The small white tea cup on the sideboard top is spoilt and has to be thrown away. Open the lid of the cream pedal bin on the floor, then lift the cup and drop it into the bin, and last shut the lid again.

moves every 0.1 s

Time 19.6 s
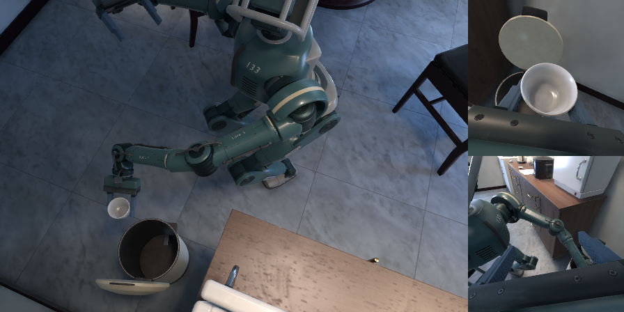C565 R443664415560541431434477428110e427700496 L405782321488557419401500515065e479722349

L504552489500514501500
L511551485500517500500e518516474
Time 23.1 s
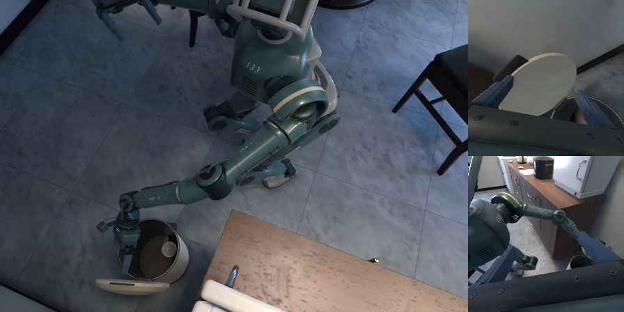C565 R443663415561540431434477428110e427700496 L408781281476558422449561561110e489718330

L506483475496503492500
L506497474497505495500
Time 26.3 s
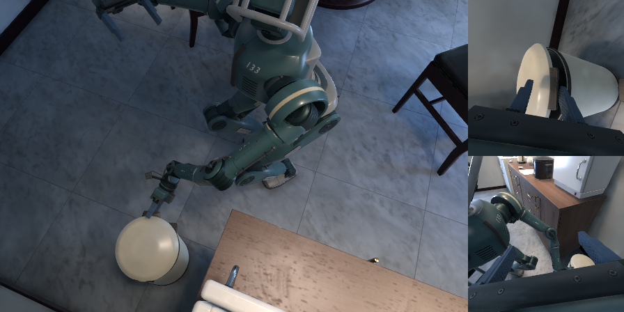C565 R443664415560540431434477428110e427700496 L418828333448549430521587545045e492746347

L500528506495507497500
L500524504496505497500
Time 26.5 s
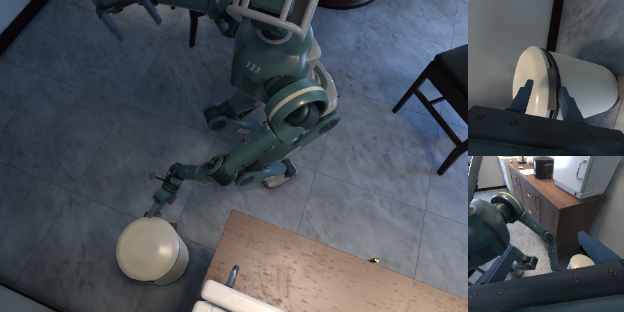C565 R443663415561541431434477428110e427700496 L418835334446548431525588541045e493751353

L500519503497504497500e508519522
L500510502498502498500e507512513
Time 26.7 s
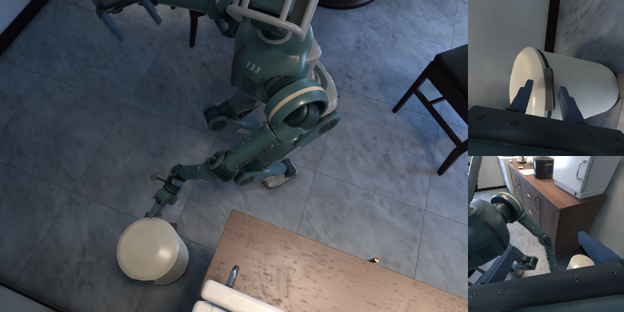C565 R443664415561540431434477428110e427700496 L418839335445547431528588538045e495755358

L501504501499501499500
hold
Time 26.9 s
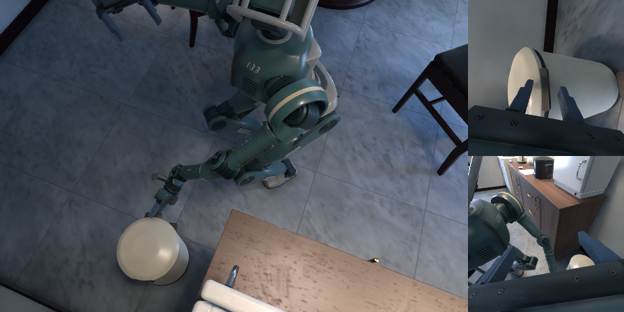C565 R443664415561540431434477428110e427700496 L418840335444547431529588537045e495756359

hold
L504496505500500500508
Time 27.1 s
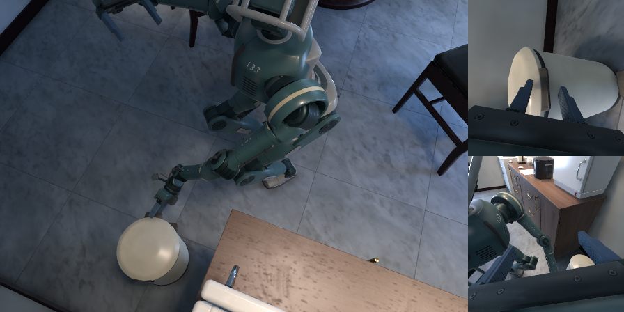C565 R443664415561540431434477428110e427700496 L418840335444547431529588537045e496756359

L508492510500500500521
L512487515
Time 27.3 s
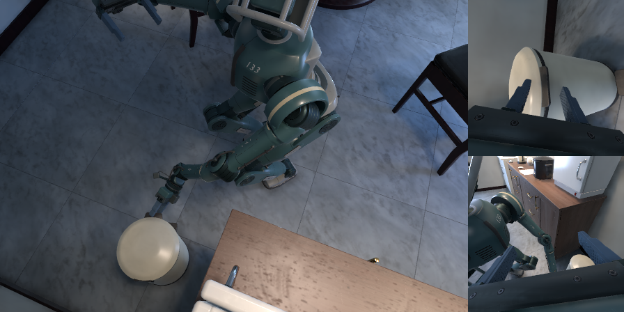C565 R443664415561540431434477428110e427700496 L420838338444547432529588537056e495755356

L514483518500500500523
L513477516
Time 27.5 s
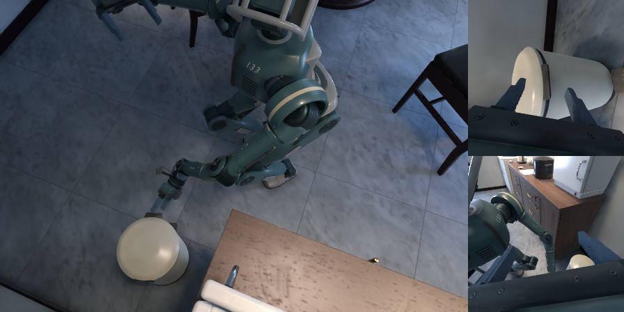C565 R443664415561540431434477428110e427700496 L423835341444547432530588537074e495752351

L510470512500499500520
L506463507
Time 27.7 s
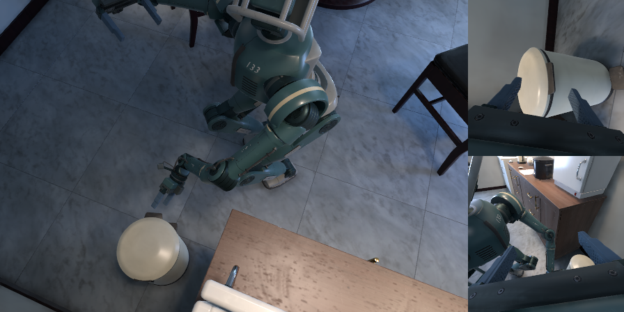C565 R443664415561540431434477428110e427700496 L426829344444547432529588537088e495749346

L503459505500500500516
L502462503
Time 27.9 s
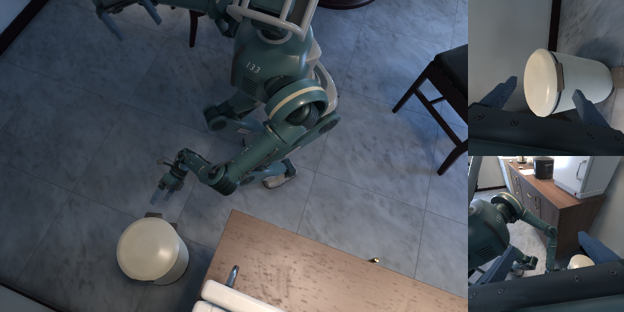C565 R443664415561540431434477428110e427700496 L426822345445547431529588537099e494744341

L502467503500500500506e496480486
L502476502e496484491
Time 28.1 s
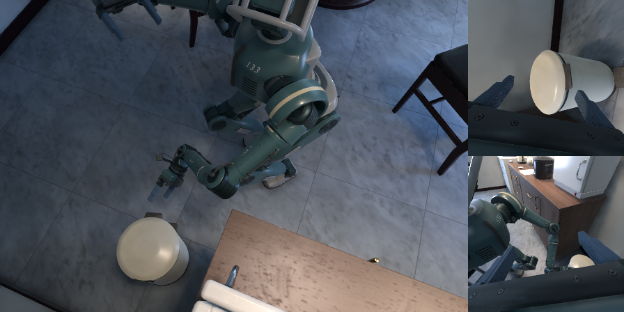C565 R443663415561540431434477428110e427700496 L427813346444548432530588537109e493739337

L501483501
L500491500
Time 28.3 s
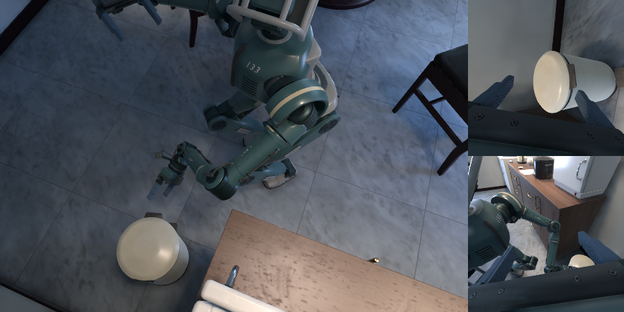C565 R443664415561540431434477428110e427700496 L427809346444548432530588537109e493737336

hold
hold
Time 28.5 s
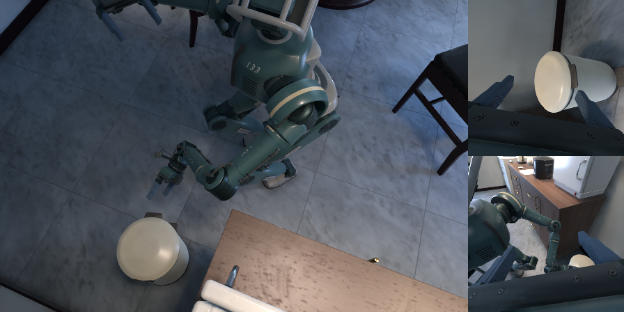C565 R443664415561540431434477428110e427700496 L427808346445547432530588537109e493736335

hold
hold
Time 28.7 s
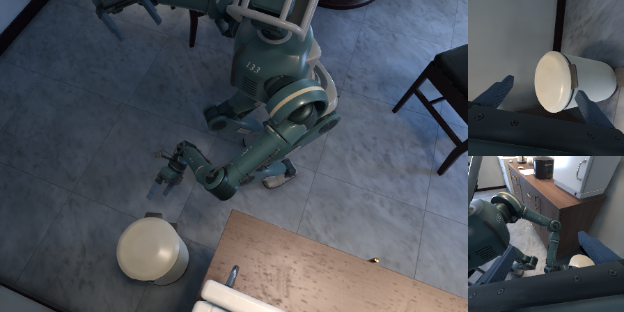C565 R443664415561540431434477428110e427700496 L427808346445547432530588537109e493736335

hold
hold
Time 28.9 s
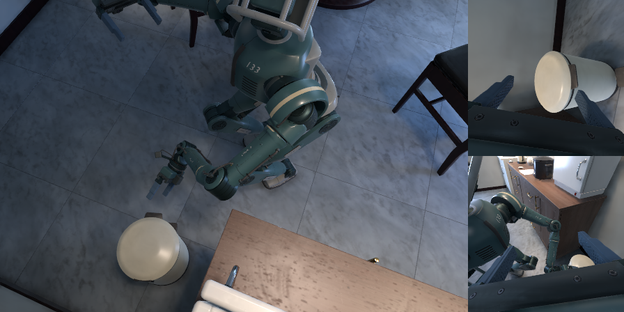C565 R443664415560540431434477428110e427700496 L427808346445547432530588537109e493736335

hold
hold
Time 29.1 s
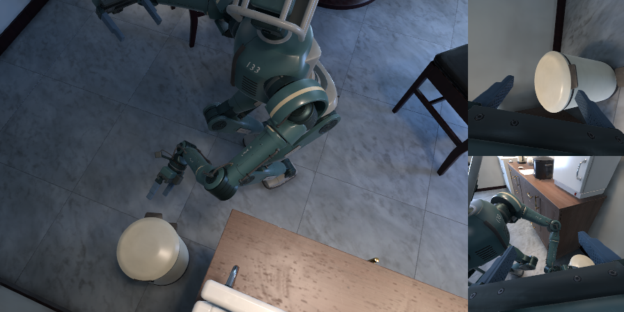C565 R443664415560540431434477428110e427700496 L427808346445547432530588537109e493736335

done
